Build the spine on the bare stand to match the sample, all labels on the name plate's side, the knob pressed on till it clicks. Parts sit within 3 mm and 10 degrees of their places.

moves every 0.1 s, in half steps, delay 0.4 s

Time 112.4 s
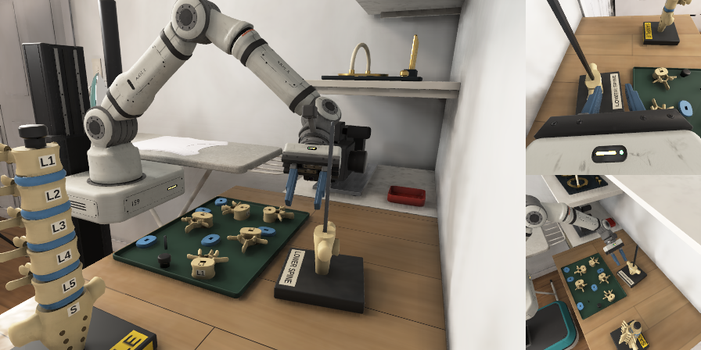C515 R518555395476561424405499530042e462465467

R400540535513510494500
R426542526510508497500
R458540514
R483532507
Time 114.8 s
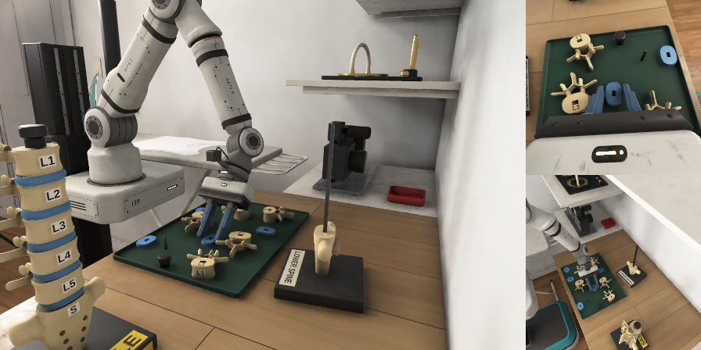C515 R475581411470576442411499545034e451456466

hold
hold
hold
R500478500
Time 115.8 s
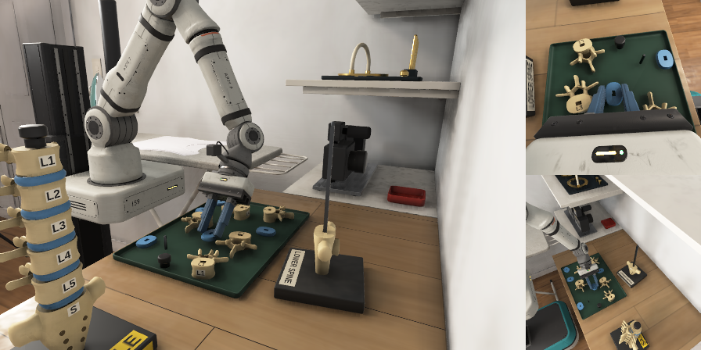C515 R475577411470576442411499545029e449453467

R560396462500492500500
R564400456500490500500
R570406455498490501500
R573410452498490501500
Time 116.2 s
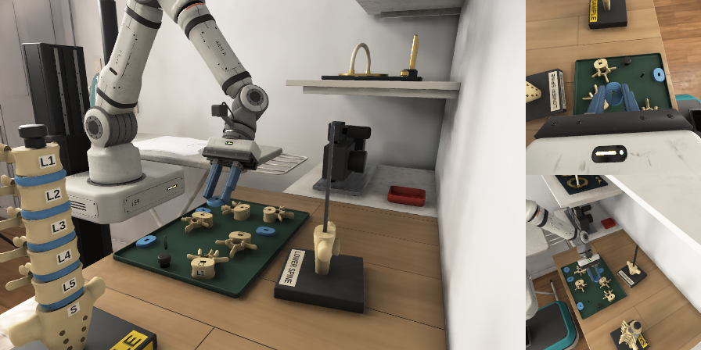C515 R481555408473576441409499541029e438445472

R577414451500490500500
R581418448500490500500
R584424446498490501500
R586434444498490499500
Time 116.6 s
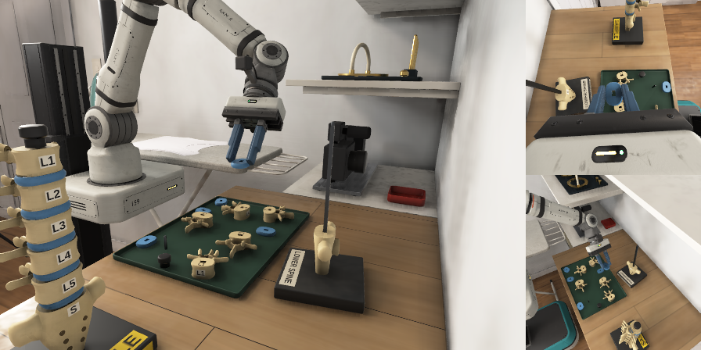C515 R494534399477576439406499535029e436444472

R584446444498492499500
R572466452498494501500
R558488462500496500500
R535508477
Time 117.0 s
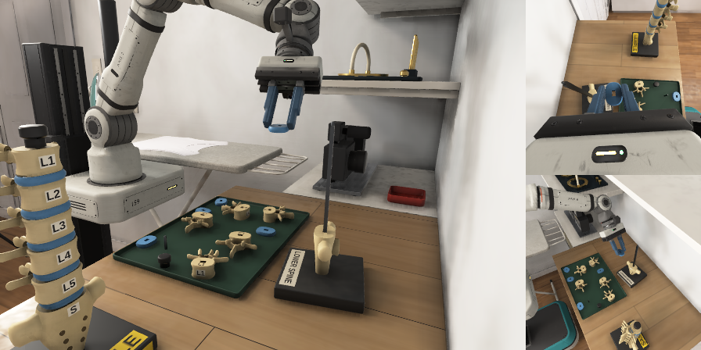C515 R512517388481576438404499528029e443450468

R515516487498498499500
R505512496
R500504500
hold
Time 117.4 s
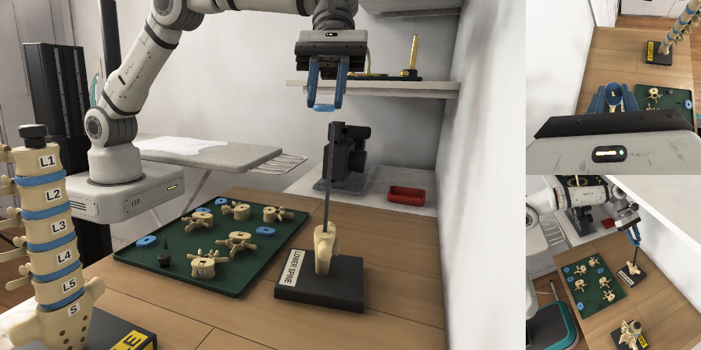C515 R527509379483576437403499524029e455461461

hold
R500500500
R500502500
R500506500
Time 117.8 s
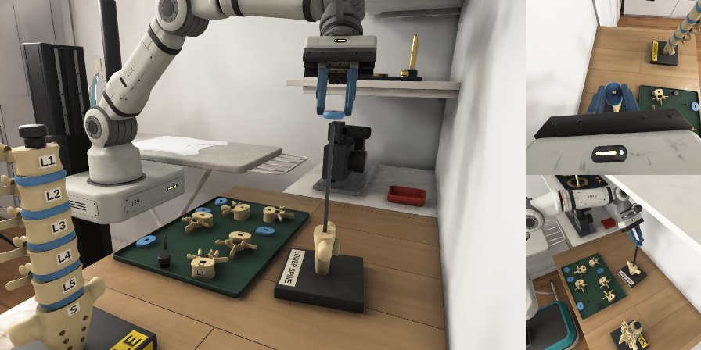C515 R529511377484576436403499523029e457463459

R500508500
R500508500
R500508500
R500510500
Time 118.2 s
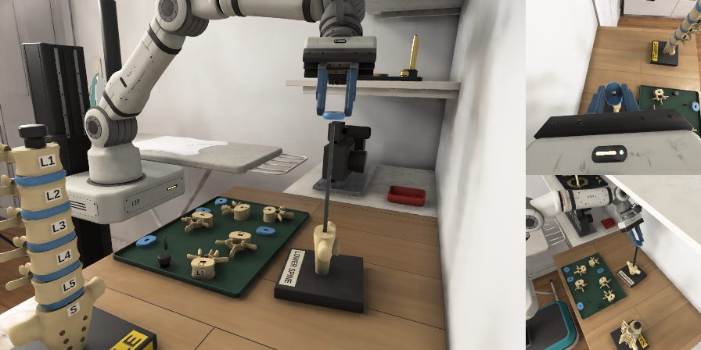C515 R529512377484576436403499523029e457463459

R500510500
R500512500
R500508500
R500508500
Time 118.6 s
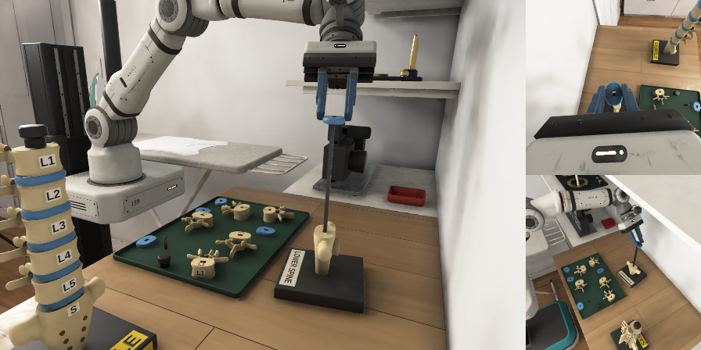C515 R529514377484575436403499523029e457463459

hold
hold
hold
R500528500
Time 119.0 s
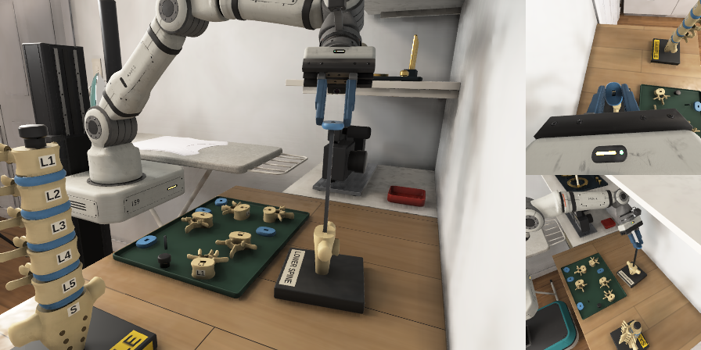C515 R529515377484575436403499523029e457463459

R500558500
R500586500
R500598500
R500606500
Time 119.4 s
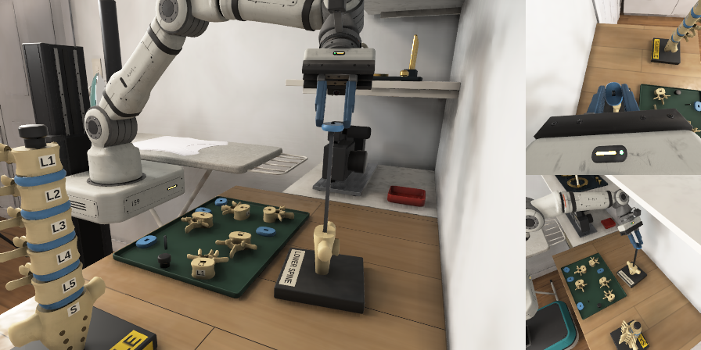C515 R529516377484576436403499523029e457463459

R500606500
R500598500
R500586500
R500562500
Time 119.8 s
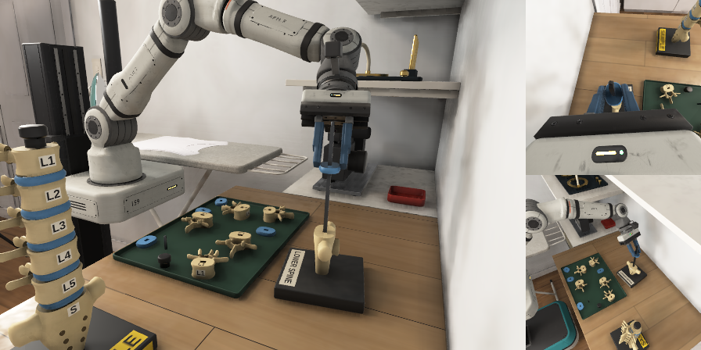C515 R529535377484575436403499523030e459466458

R500540500500500500511
R500518500
hold
hold
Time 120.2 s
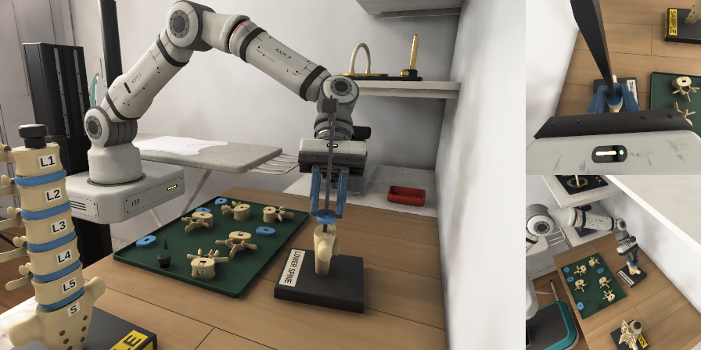C515 R529555377484575436403499523029e464471456

hold
hold
hold
R502484514
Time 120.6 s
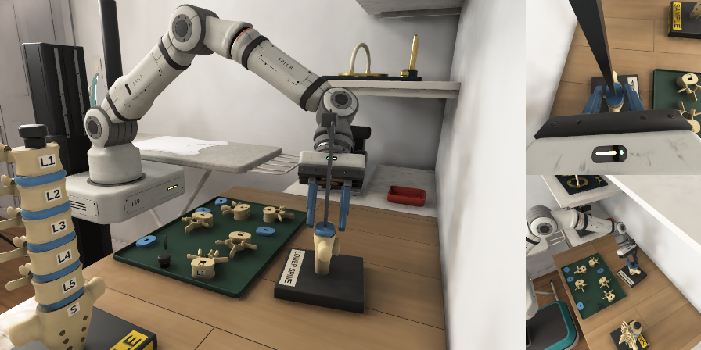C515 R529558377484575436403499523041e465474455

R506468527500500500520
R505454540
R501452548500502500500
R479460558500504500500
R453470568500506500500
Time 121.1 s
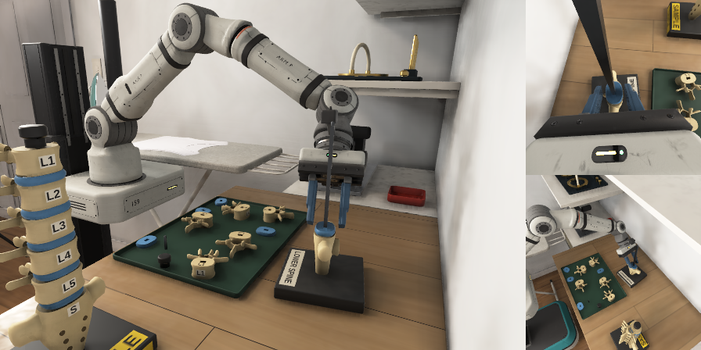C515 R530556379484575436403499523041e465473456

R427482577502506499500
R411494580502508499500
R402506578501510502500
R399514575501510502500
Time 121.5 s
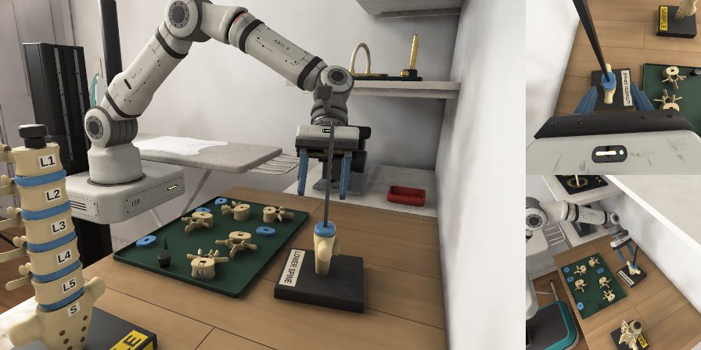C515 R527548390483575436403499525061e461466462

R398520573501510502500
R398526571502510499500
R397532569502510499500
R398538565501510502500
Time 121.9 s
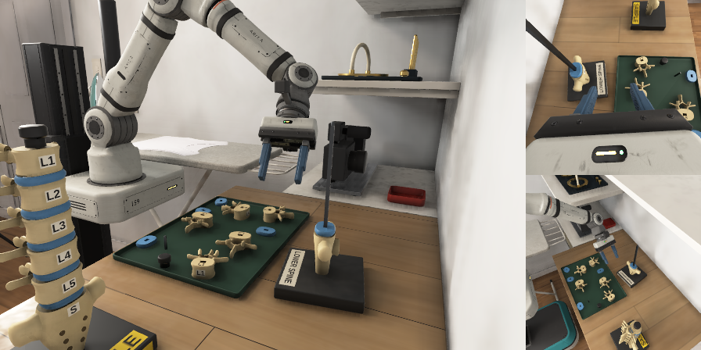C515 R508547406480575437405500530061e450453471

R401548562501510502500
R408556558502510501500
R426560546502508501500
R449560532500506500500
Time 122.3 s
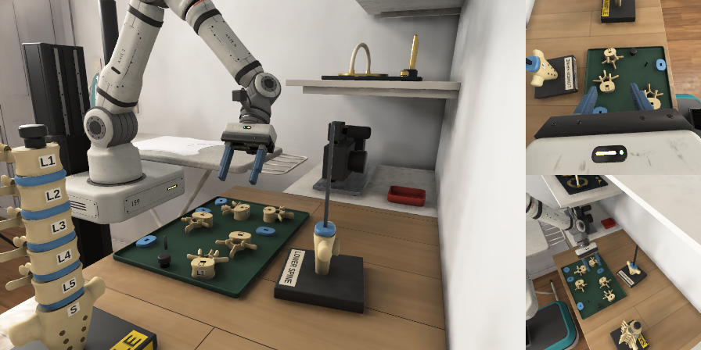C515 R487552421476575439407500536061e438444478

R473552516
R490538507
R498518501
R500506500
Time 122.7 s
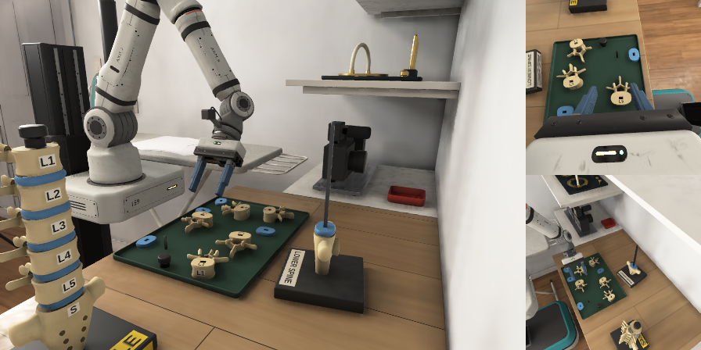C515 R469564432472575440409499542061e435442482

hold
hold
R502512499
R502526499
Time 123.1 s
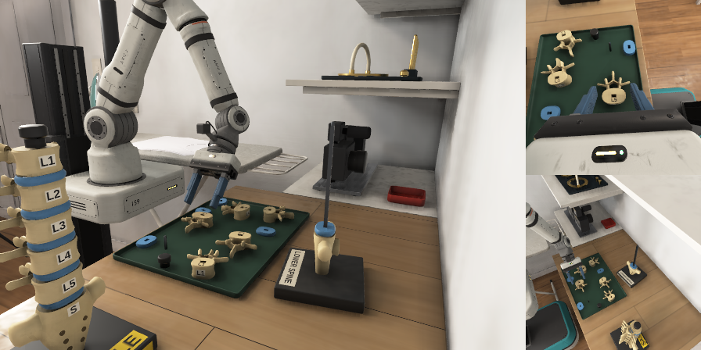C515 R467571433472575441409500542061e440445481

R502538499
R500542500500502500500
R501536502
R500524500502500499497
R500512500502500499497
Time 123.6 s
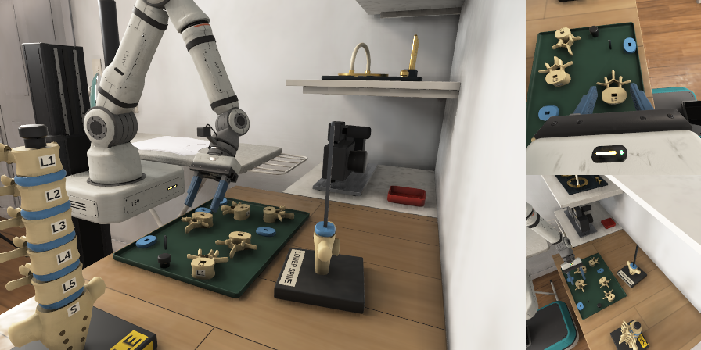C515 R467573433472575441409500543061e442446480

R498504501500500500500
R500500500500500500497
hold
R500498500500500500497
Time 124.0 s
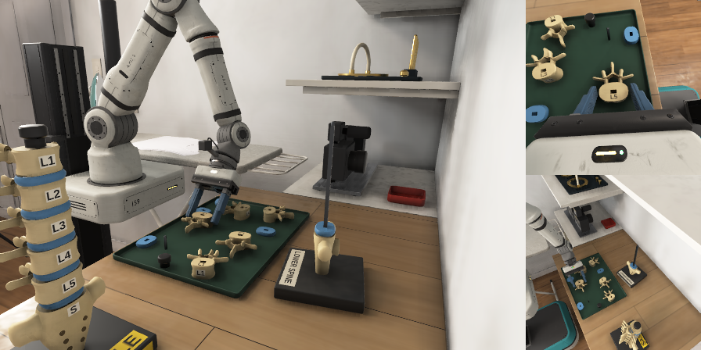C515 R467581433471576441410499543061e449450478

hold
R500500500500500500497
hold
R500500500500500500497
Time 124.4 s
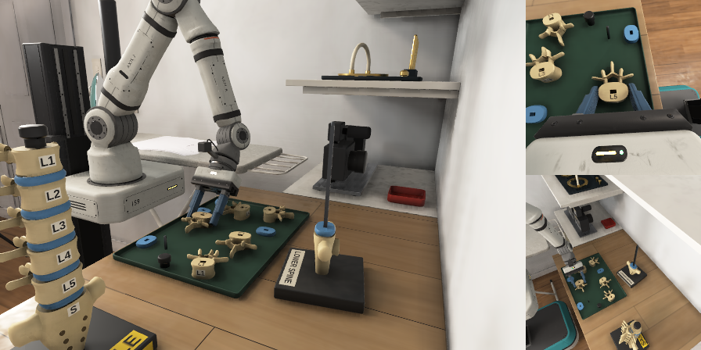C515 R467581433471576442410499543054e449451478

R500500500500500500497
R500500500500500500497
R500500500500500500497
R500500500500500500497
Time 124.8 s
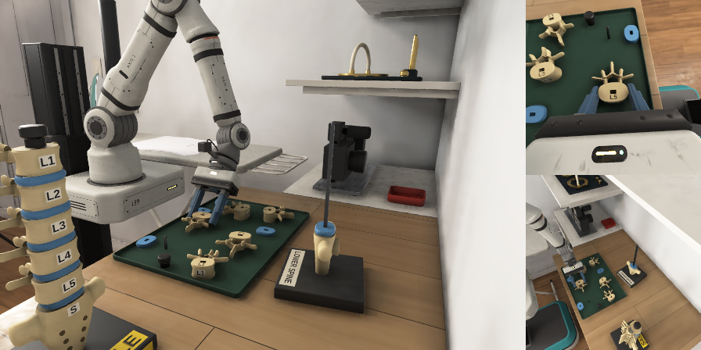C515 R467581433471576441410499543051e449451478

R500500500500500500497
R500500500500500500497
R500500500500500500497
R500500500500500500497
R500500500500500500497
R501500502500500500497
R501500502500500500497
R500500500500500500497
hold
R500488500500500500497
R500468500500500500497
R505438496500492492500
R516412489498480478500
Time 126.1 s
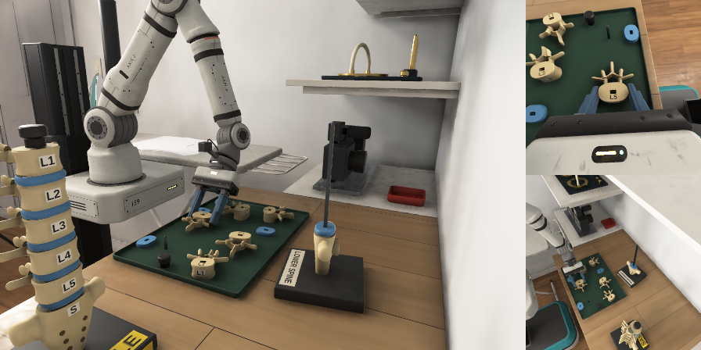C515 R467581433471576441410499543051e449451478

R529396477496466466500
R546392466497458459497
R559394454495452460497
R568396447492448465497
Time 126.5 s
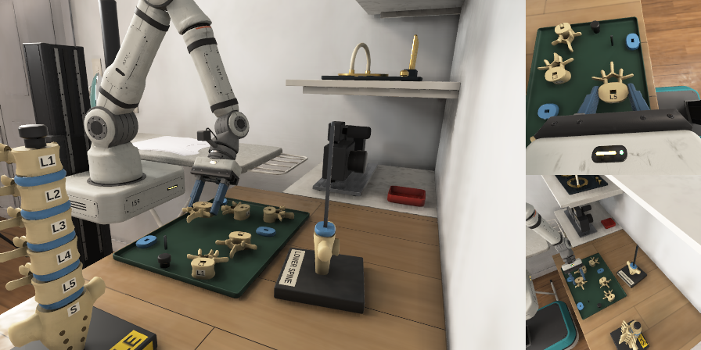C515 R468572432477577440408503540051e443446480

R573398443490442472497
R576400440488438479497
R564416448488448487497
R544446464493464496497
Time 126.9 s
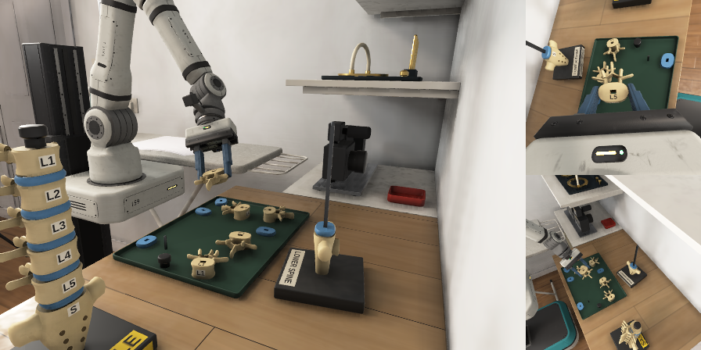C515 R479550425519576438405531509051e415435485

R531464477494474500497
R527470480494480500497
R524472481494480502500
R524472481494480502497
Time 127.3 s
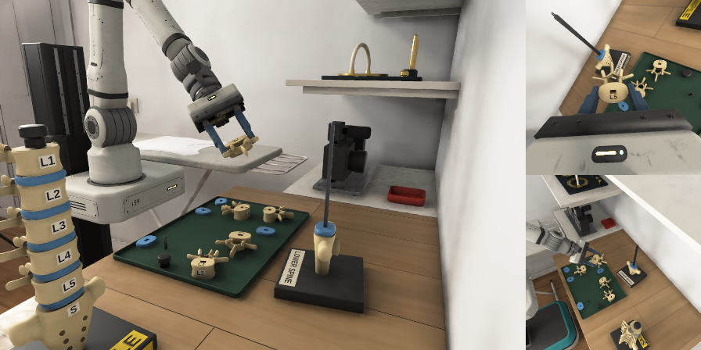C515 R493532414551567447414542470051e404433487

R533464472492474500497
R552450458487458504497
R567438443482446509497
R571440436477442515500
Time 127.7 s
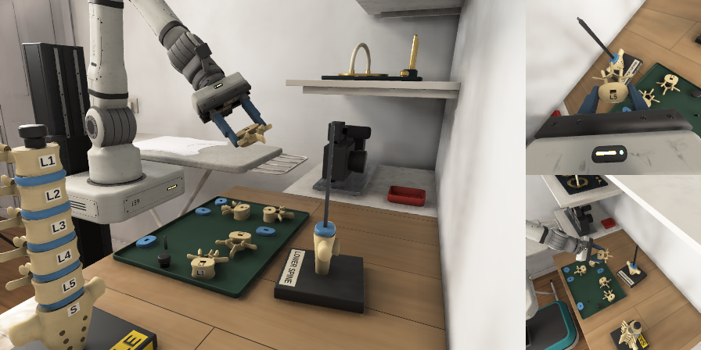C515 R498526410559566453420540455051e405434486

R574446431476444519500
R576456426475446522500
R576472424476454524497
R565490431479464521497
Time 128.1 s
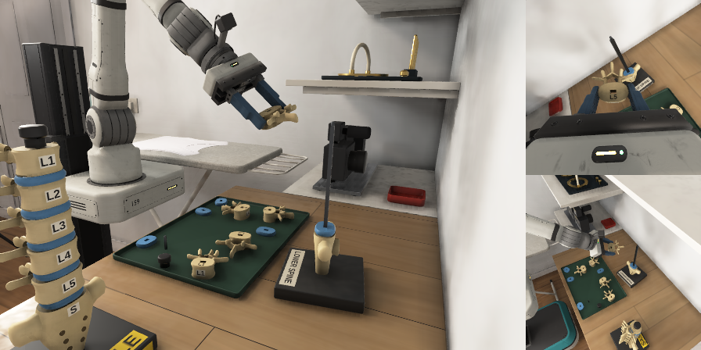C515 R510516400568565467437530428051e409435479

R550506448486476517497
R527516471493486510497
R511518488497494505497
R503510497499498502497
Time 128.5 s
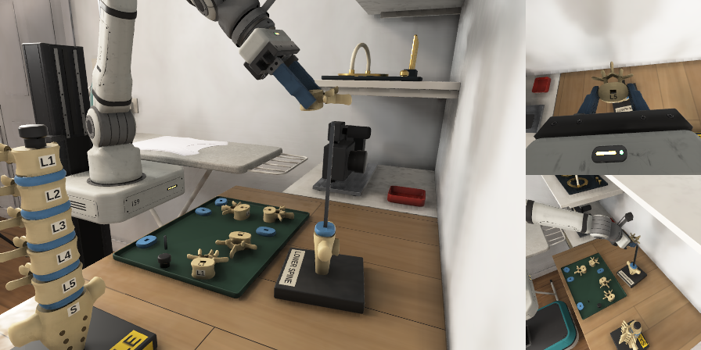C515 R526508384566572481465507407051e423442464

R502502499500500500497
R500498500
hold
hold
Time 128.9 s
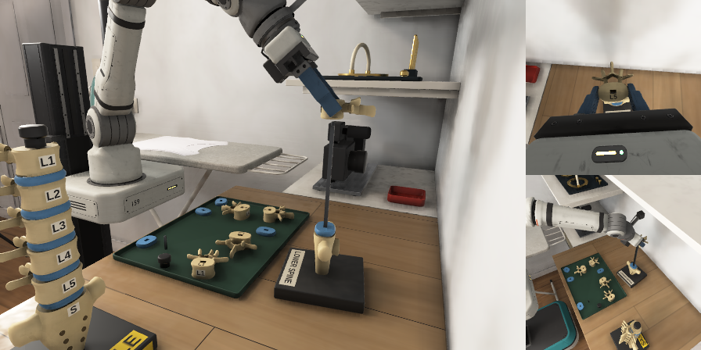C515 R531512379562576484474500403051e432449455

hold
R500502500
R500504500500498500500
R500506500500498500497
R500508500500498500497
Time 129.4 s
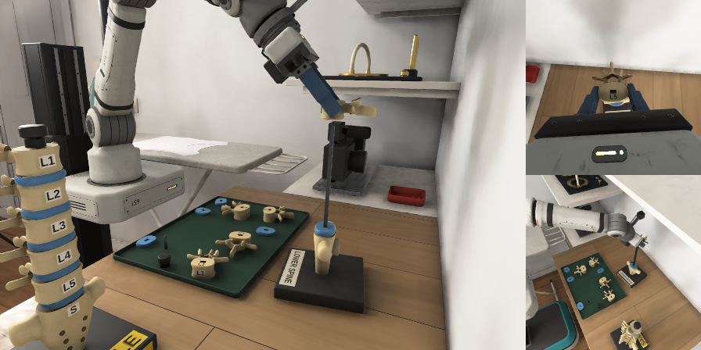C515 R531512379563576484474501403051e432449455

R500508500500500500497
R500508500500500500497
R501510502500500500497
R501510502500500500497
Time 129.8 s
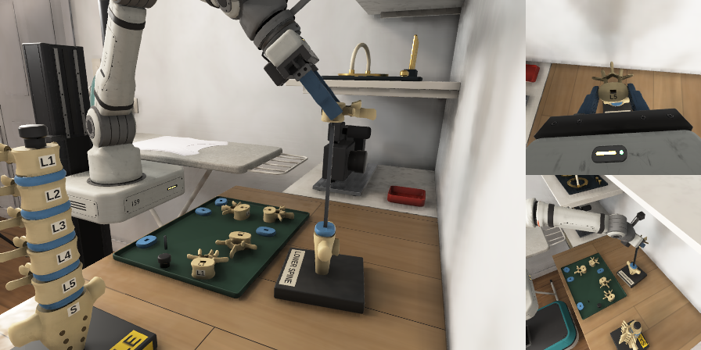C515 R531513379563576484475501403051e432449454

R500508500500500500497
R500508500500500500497
R498506501
R500502500500500500497
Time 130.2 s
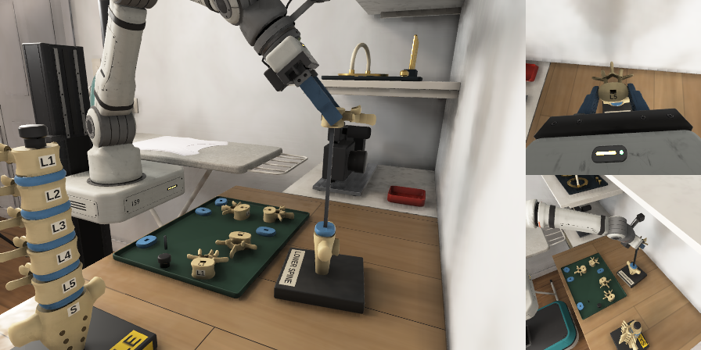C515 R532515379563576484475501403051e432449454

hold
hold
R500524500
R500552500500500500497
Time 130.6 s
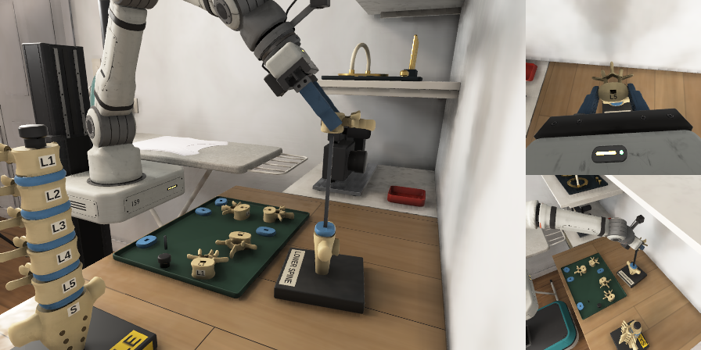C515 R532516379563576484475501403051e432449454

R500580500500500500497
R500594500499500498497
R500604500500500500497
R500602500500500500497
R500592500
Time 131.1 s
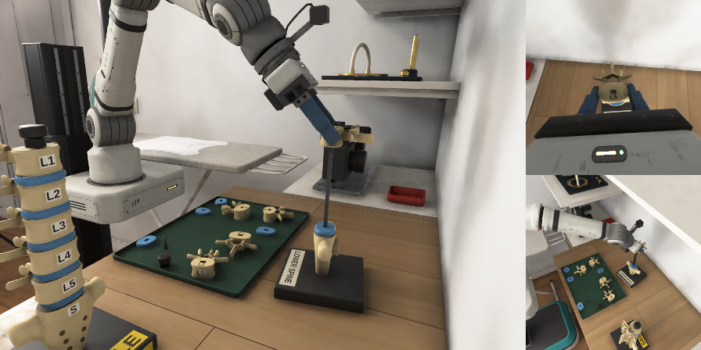C515 R532524379563576484475501403051e433450453

R500580500500500500497
R500558500
R501538502500500500511
R500516500
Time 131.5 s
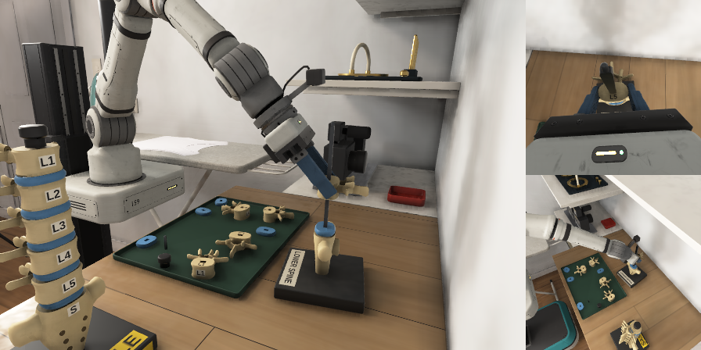C515 R531545379563576484475501403051e438455448

hold
hold
hold
hold
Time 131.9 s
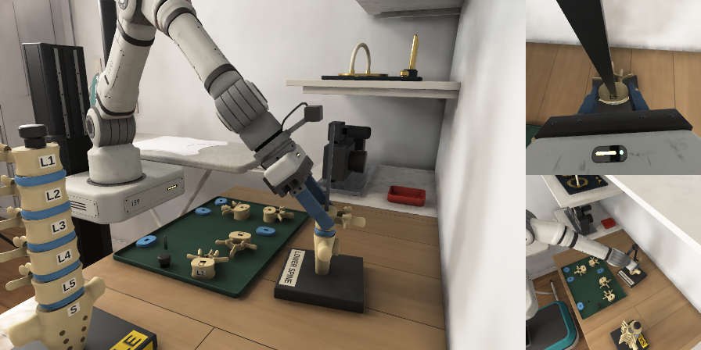C515 R531556379563576484475501403051e441459445

R487484504
R471466508500498500493
R457452517500492500500
R454450528500482500500
R454464549500466500500
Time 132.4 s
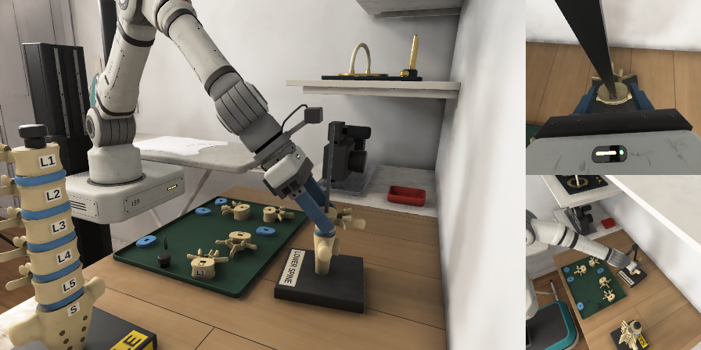C515 R532556379563576484475501403062e441460444

R457480567500452500500
R462500578500442500500
R468514582500438500500
R473524581500436500500
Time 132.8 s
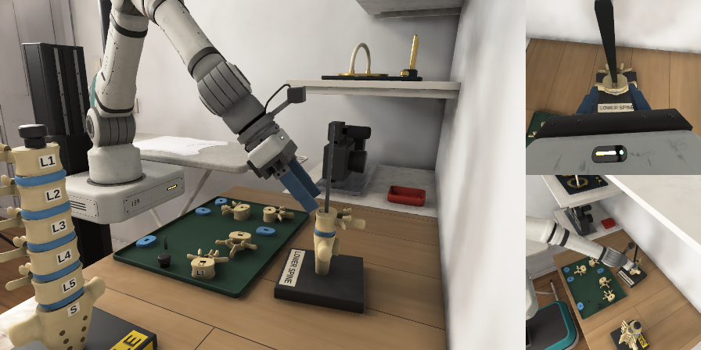C515 R524548382564576488481501402055e434453449

R477530578500436500500
R478536575502436501500
R480542575502436501500
R481550572500436500500
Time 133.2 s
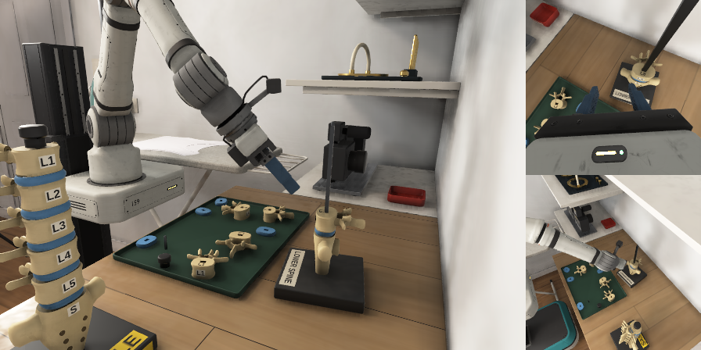C515 R515546398564576513520500402055e429450450

R480558566500438500500
R482562553502442499500
R486564539502452501500
R492556523501470502500
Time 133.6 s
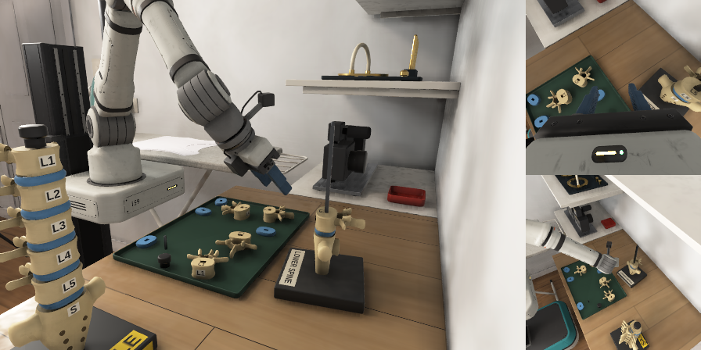C515 R510553413551576540561500421055e433453447

R496538509500486500500
R499518502500494500500
hold
R500500500
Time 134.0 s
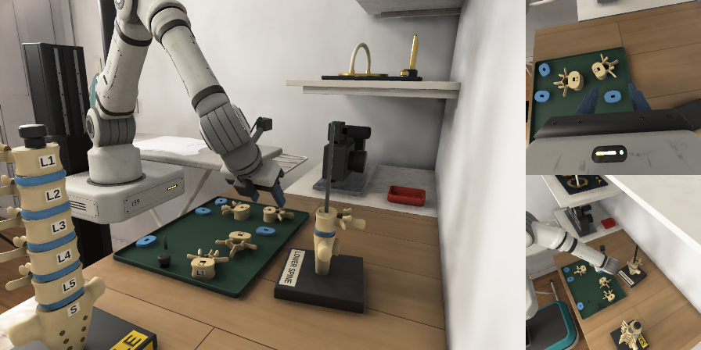C515 R507566425531575558588501453055e441461443

hold
hold
hold
R500512500500504500500
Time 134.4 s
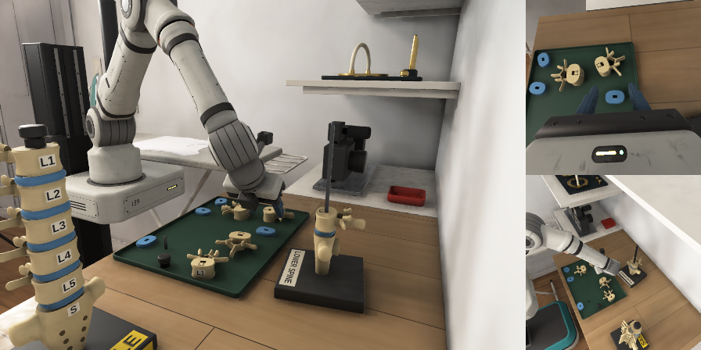C515 R506571426526575561591501459055e444464441

R500524500500508500500
R500536500500508500500
R500542500
R500536500
R499524498499500498497
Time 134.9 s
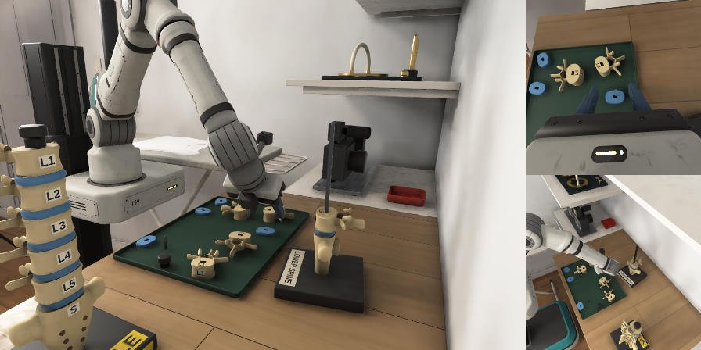C515 R506572426527575560591501458055e444464441

R498510501
R498504501
R500500500500500500497
hold
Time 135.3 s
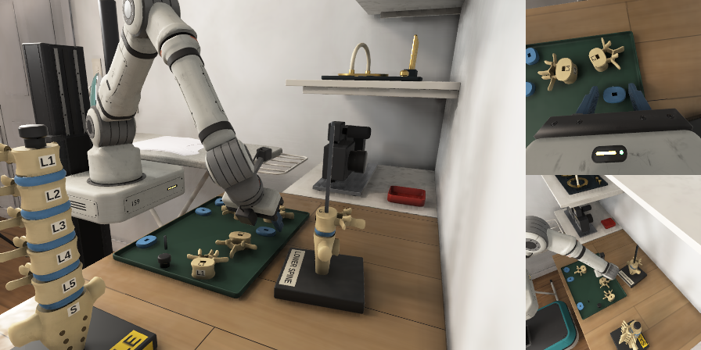C515 R506580426529575559589501455055e446468438

R500498500500500500497
hold
R500500500500500500497
hold
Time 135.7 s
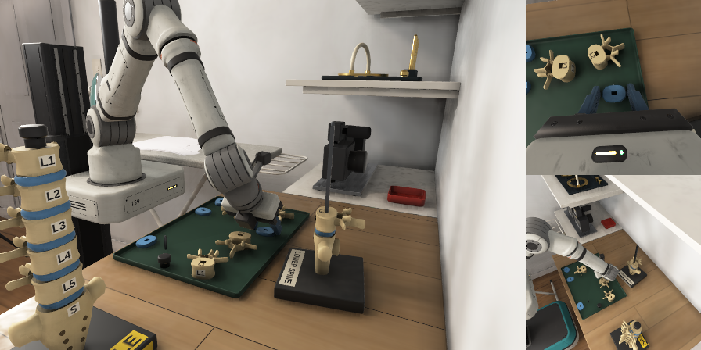C515 R506581426530575559589500455049e446468438

R500500500500500500497
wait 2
R500480500
R500456500
R503426497500510500500
R506404492500524500500
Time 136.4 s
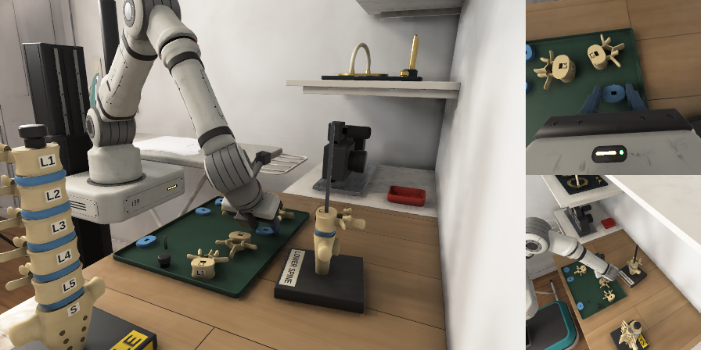C515 R506581426530575559589500455045e446468438

R511388482500538500500
R517382472500546500500
R524382462500554500500
R527386457500558500500
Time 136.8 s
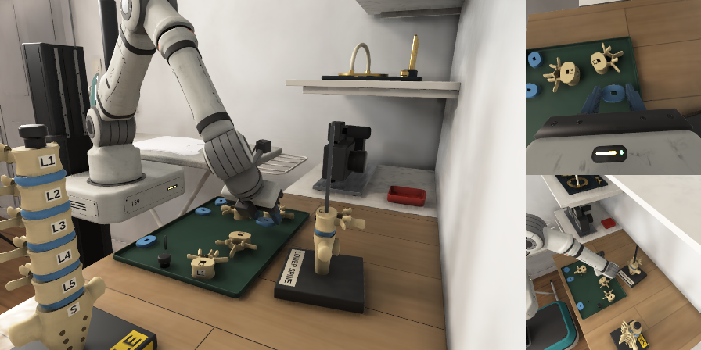C515 R507573426531575558588500452045e443464441

R527390450500560500500
R529394444500560500500
R530400439500560500500
R532406437499556498500
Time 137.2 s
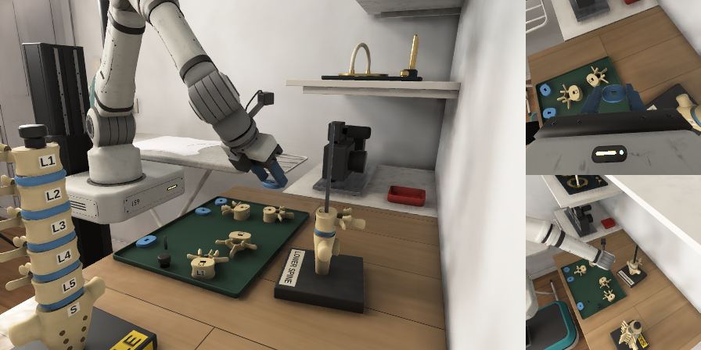C515 R510549420548575545568500427045e432451451

R533416434499554498500
R535428427500550500500
R539442420500546500500
R542458415500542500500
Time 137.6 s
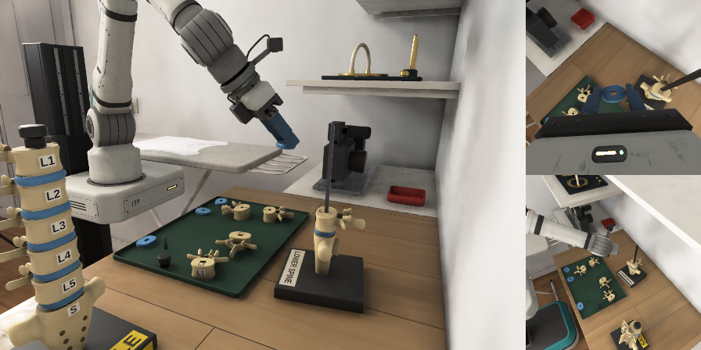C515 R517527409562576520530500405045e424443460

R540482422500536500500
R533500434499528498500
R519516457499518498500
R508520479498510501500
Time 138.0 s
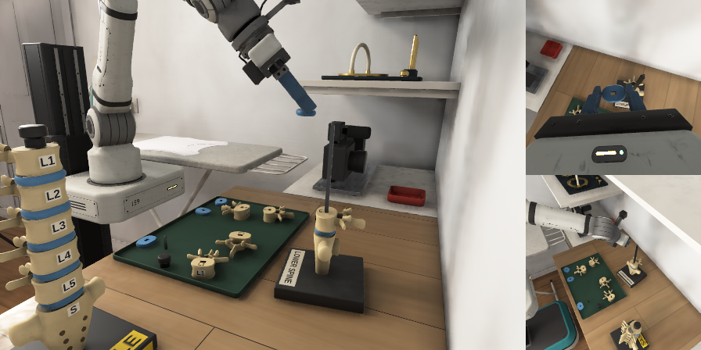C515 R524511393565576496494500400045e425443461

R502514493498504501500
hold
hold
hold
